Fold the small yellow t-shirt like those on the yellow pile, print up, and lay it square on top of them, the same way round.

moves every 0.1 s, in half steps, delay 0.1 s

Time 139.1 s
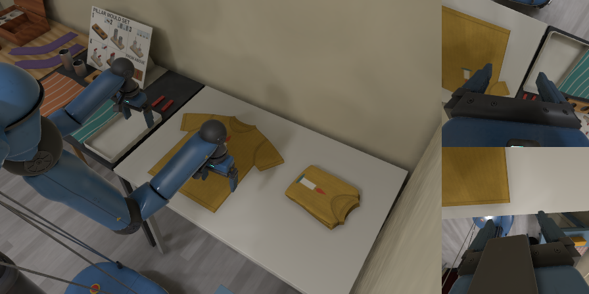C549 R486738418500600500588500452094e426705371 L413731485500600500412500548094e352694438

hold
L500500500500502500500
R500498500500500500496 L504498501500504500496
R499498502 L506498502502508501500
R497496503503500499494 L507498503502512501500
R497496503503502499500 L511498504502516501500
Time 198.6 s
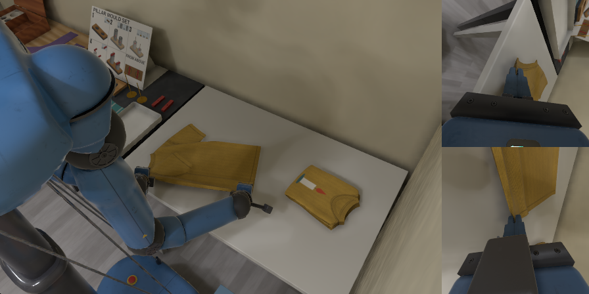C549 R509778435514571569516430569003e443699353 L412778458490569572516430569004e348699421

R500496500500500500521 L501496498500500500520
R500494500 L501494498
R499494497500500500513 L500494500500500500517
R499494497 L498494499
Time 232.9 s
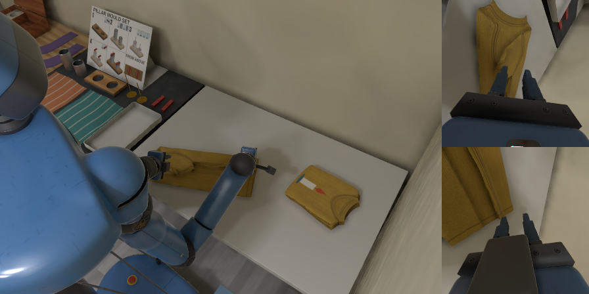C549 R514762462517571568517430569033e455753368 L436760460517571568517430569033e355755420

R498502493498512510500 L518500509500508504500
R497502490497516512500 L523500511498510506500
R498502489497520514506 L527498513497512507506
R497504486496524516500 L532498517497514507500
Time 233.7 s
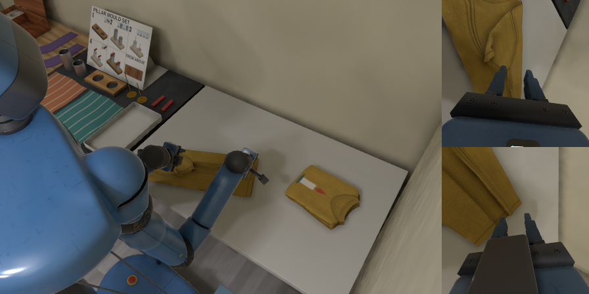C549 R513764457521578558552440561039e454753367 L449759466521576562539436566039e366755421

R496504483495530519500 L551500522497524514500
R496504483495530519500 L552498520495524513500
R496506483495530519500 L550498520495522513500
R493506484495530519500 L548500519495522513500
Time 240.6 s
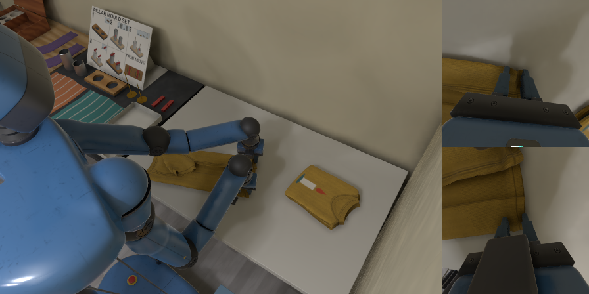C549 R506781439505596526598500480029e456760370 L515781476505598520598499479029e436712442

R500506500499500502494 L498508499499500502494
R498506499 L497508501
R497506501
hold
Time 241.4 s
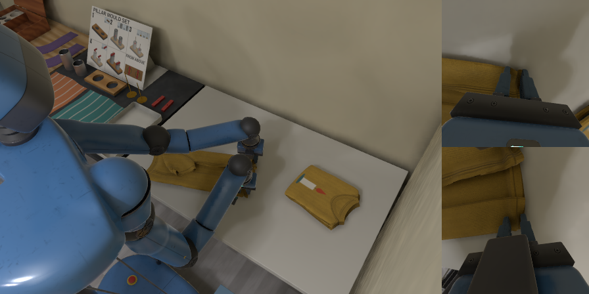C549 R506781439505597526598500480023e456760370 L515781476505598520598500479023e437711443

R497506501
L497508501
hold
hold
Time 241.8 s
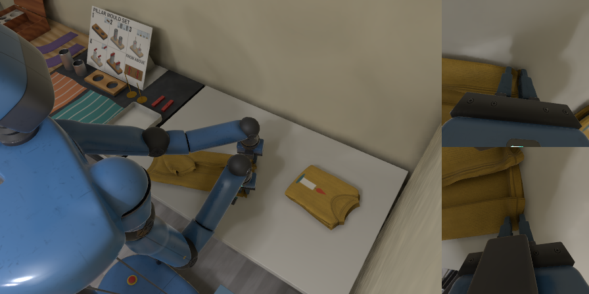C549 R506781439506596526598500480019e456760370 L515781476505598520598499479018e436713442

R498506499499500502495 L497508501499500502495
hold
L495508502
hold
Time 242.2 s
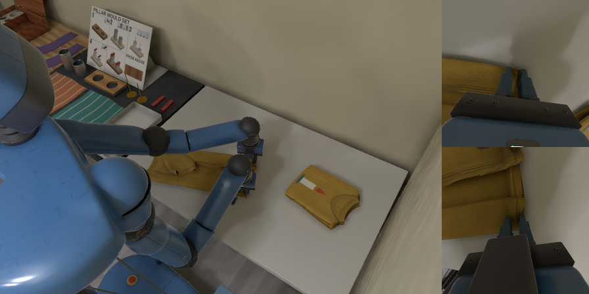C549 R506781439505596526598500480019e456760370 L515781476505598520598499479018e436712442

hold
hold
R500506500500500500495 L498508499502500501495
R497506501 L497508501
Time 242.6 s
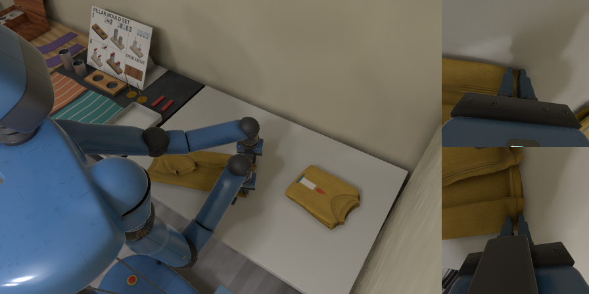C549 R506781439505596526598500480010e456760370 L514781476505598520598499479010e436713442

L497508501499500502500
L497508501
hold
R500506500499500502497 L497508501500500500497
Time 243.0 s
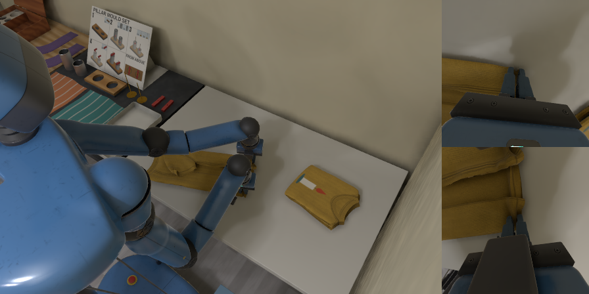C549 R505781439506596526598500480010e456760369 L514781476505598520598500479010e436713442

R498506499 L496508500500500500497
hold
hold
hold
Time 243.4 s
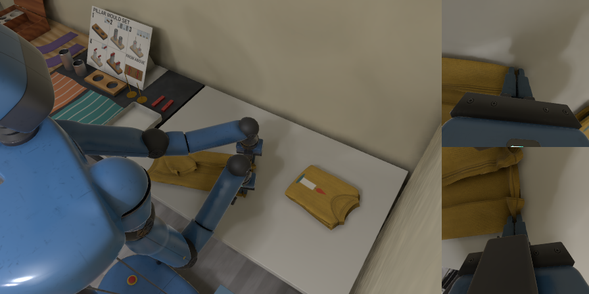C549 R505781439505596526598500480007e456760369 L514781476505598520598499479007e435714442

R497506501
L495508502
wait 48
R497506501
hold
L495508502
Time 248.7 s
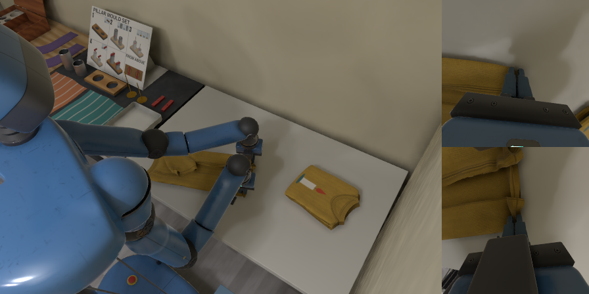C549 R505781439505596526598500480007e456760369 L514781476505598520598499479007e435715442

hold
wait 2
R498504499 L497504501
R498494499e498488499 L497494501e500486500
R497480501e498472499 L497480501e500472500
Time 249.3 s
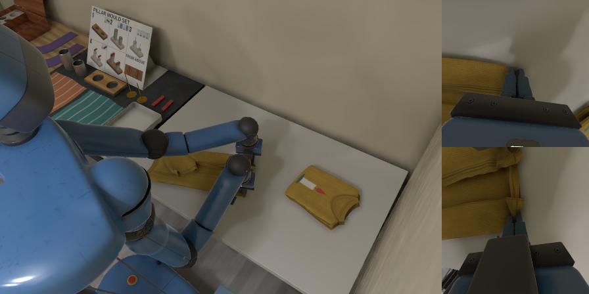C549 R505781439505596526598500480007e456760369 L514781476505598520598499479007e435715442

R497464501e498460499 L497464501e500460500
R498452499e501456503 L498452499e500458500
R501446498e503456503 L498444499e500458500
R501450498e503456503 L500448500e500458500
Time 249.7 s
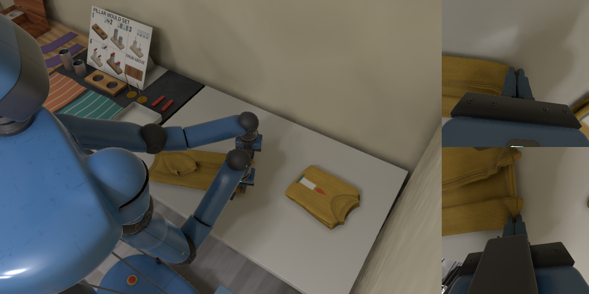C549 R504774440505597526598501480006e456752370 L513774476504598520598500479007e434708442

R500456500e500458500 L500458500e500456500
R500458500e500458500 L500458500e500456500
R500458500e500458500 L500458500e500456500
R500458500e500458500 L498458499e500458500
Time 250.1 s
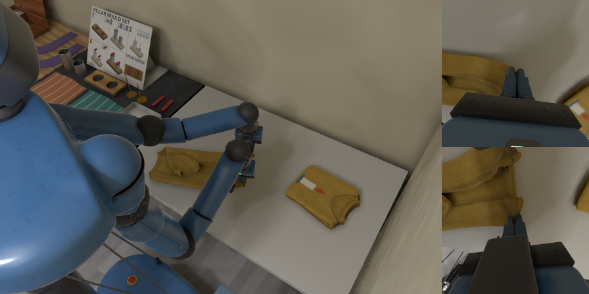C549 R505764439505597526598501480006e456743370 L513765476504598520598500479007e434698442

R500458500e500458500 L498458499e500458500
R498458499e500458500 L498458499e500456500
R498458499e500458500 L500458500e502456501
R500460500e500460500 L500460500e502456501
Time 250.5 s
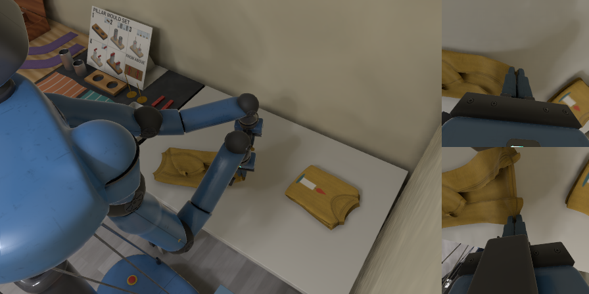C549 R505754439505597526598501480006e456733370 L513754476504598520598500479007e434689442

R500470500e497460497 L500470500e502456501
R500484500e497472497 L500482500e502468501
L500494500
hold
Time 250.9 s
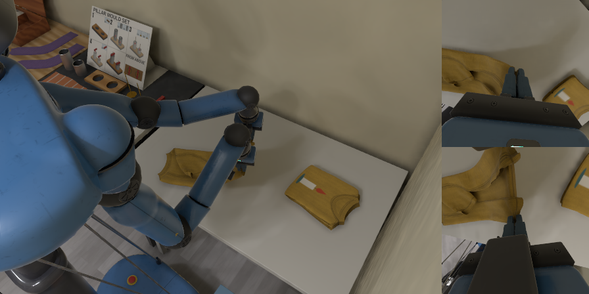C549 R505747440505597526598501480006e455725369 L513747476505598520598500479007e435680442

hold
R500496500
hold
hold
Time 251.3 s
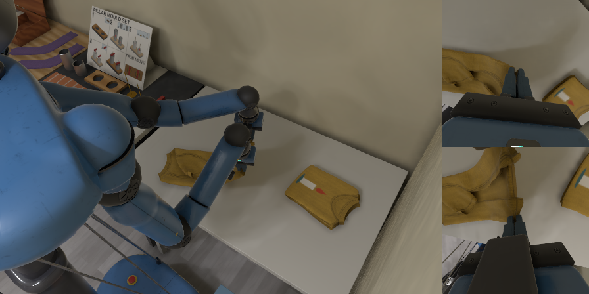C549 R505747440505597526598501480006e455725369 L513748476504598520598500479007e434680442

hold
hold
hold
R498500499498500499500 L496498500
R496498500499500497500 L494498500
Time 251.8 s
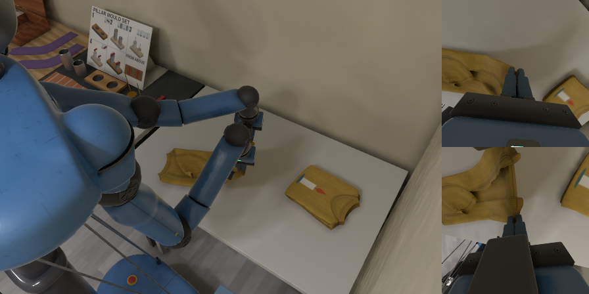C549 R505747439505597526598501480006e455725369 L513747476504598520598500479007e434680442

R493496502 L493498502
R489496502 L490496503501498498500
R486498503501500498500 L486496503
R483496504 L484496502499500497500
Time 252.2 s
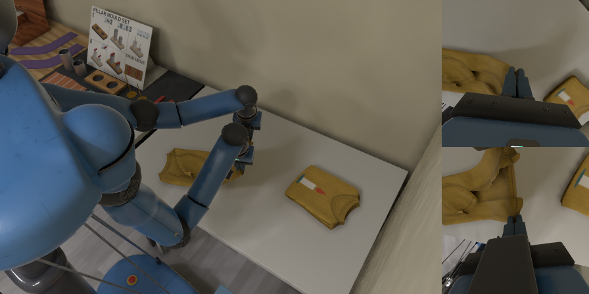C549 R503747440506597525598499480006e455725369 L512747476505598520598499480007e432684442

R481496503501500498500 L480496503
R479496505501500498500 L477496504499500497500
R474494505501500498500 L474494505500500496500
R472494506501500496500 L473494504500500496500
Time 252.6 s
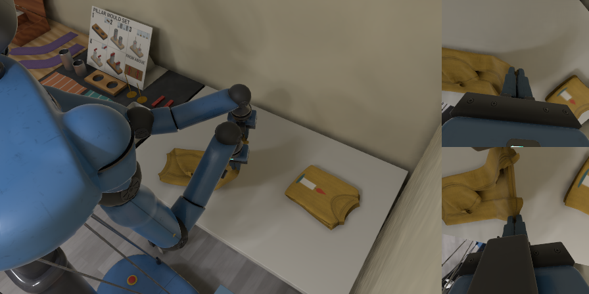C549 R499746441508596526598498480006e453726368 L508746477507598519598497480007e427691442

R469494507501500496500 L470496505500500496500
R469496507501500496500 L467496507500500496500
R469496507501500496500 L467496507498500495500
R467496507501500496500 L468496505498500493500
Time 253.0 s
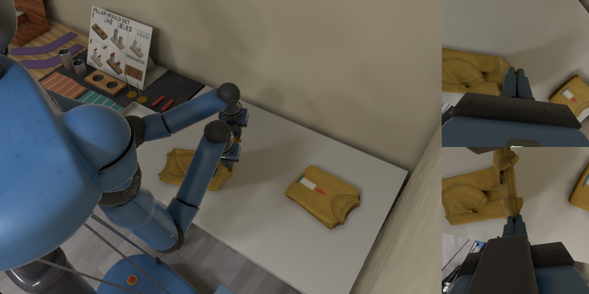C549 R494745442510596526598496479006e450726366 L502745478510598519598494479007e420699442

R467496507503500497500 L467498507498500493500
R467496507503500497500 L467498507498500493500
R467496507501500496500 L467496507498500493500
R467496508502500494500 L467496507498498495500
